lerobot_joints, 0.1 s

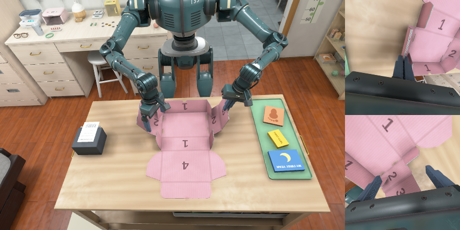R joints 78 20 -75 66 74 -93 -21, 579 -125 140, 4 1 -100, 90 -44 3, 110. L joints 60 42 -58 88 82 -88 39, 510 190 123, 0 -32 -95, 1 -95 32, 2. Torso joints 432. Base. Camera 1147 34 867, -63 -9 -77, -4 100 -9
{"right_j1.pos": 77.6, "right_j2.pos": 20.4, "right_j3.pos": -75.2, "right_j4.pos": 66.1, "right_j5.pos": 74.0, "right_j6.pos": -92.9, "right_j7.pos": -20.6, "right_grip.pos": 100, "left_j1.pos": 60.3, "left_j2.pos": 42.0, "left_j3.pos": -57.7, "left_j4.pos": 88.1, "left_j5.pos": 82.2, "left_j6.pos": -88.4, "left_j7.pos": 39.5, "left_grip.pos": 2, "t1.pos": 432.1, "forward.pos": 0.0, "left.pos": 0.0, "turn_left.pos": 0.0}

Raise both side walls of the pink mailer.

{"right_j1.pos": 77.6, "right_j2.pos": 20.4, "right_j3.pos": -75.2, "right_j4.pos": 66.1, "right_j5.pos": 74.0, "right_j6.pos": -92.9, "right_j7.pos": -20.6, "right_grip.pos": 100, "left_j1.pos": 60.3, "left_j2.pos": 42.2, "left_j3.pos": -57.7, "left_j4.pos": 88.1, "left_j5.pos": 82.3, "left_j6.pos": -88.5, "left_j7.pos": 39.3, "left_grip.pos": 0, "t1.pos": 432.1, "forward.pos": 0.0, "left.pos": 0.0, "turn_left.pos": 0.0}
